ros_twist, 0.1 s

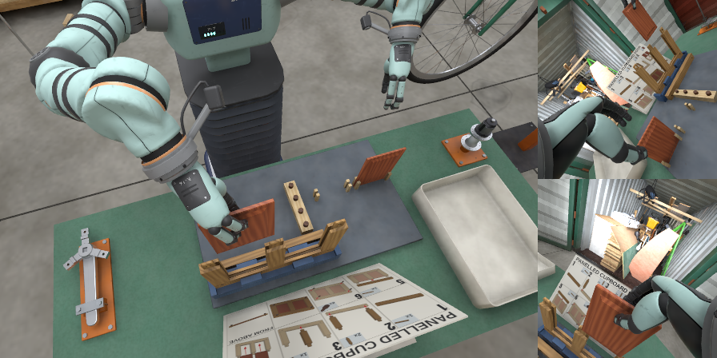R 656 -102 422, 1 34 -94, 100 4 2, 7, tips 13 28 104, 17 48 105, 4 48 106. L 416 299 280, 18 -6 -98, -92 34 -19, 46, tips 13 -10 105, 18 -69 105, 3 -69 105. Base. Camera 815 -98 832, -44 12 -89, 29 96 -2

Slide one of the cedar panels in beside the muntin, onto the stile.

right_twist: {linear: {x: 0.008, y: -0.025, z: -0.029}, angular: {x: 0.00, y: 0.00, z: 0.00}}
right_gripper: {position: 0.000}
right_thumb: {thumb_x: 0.000, thumb_y: 0.000, thumb_z: 0.000}
right_index: {index_x: 0.000, index_y: 0.000, index_z: 0.000}
right_middle: {middle_x: 0.000, middle_y: 0.000, middle_z: 0.000}
left_twist: {linear: {x: 0.002, y: -0.004, z: 0.001}, angular: {x: 0.00, y: 0.00, z: 0.00}}
left_gripper: {position: 0.047}
left_thumb: {thumb_x: 0.000, thumb_y: 0.000, thumb_z: 0.000}
left_index: {index_x: 0.000, index_y: 0.000, index_z: 0.000}
left_middle: {middle_x: 0.000, middle_y: 0.000, middle_z: 0.000}
cmd_vel: {linear: {x: 0.000, y: 0.000}, angular: {z: 0.00}}
